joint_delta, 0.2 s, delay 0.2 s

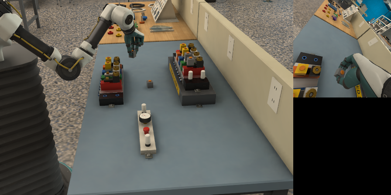R joints 37 13 100 33 -102 -22, 562 -236 136, 1 0 -100, 82 57 1, 20, tips 15 29 124, 23 65 125, 6 64 125, -10 43 56, -22 41 51. Torso joints 354. Base. Camera -138 -1418 638, 48 73 -48, 83 -56 -3

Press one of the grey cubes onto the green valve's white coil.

R391706682803495533485t502524492i498489496m500487495r500500500l501499501
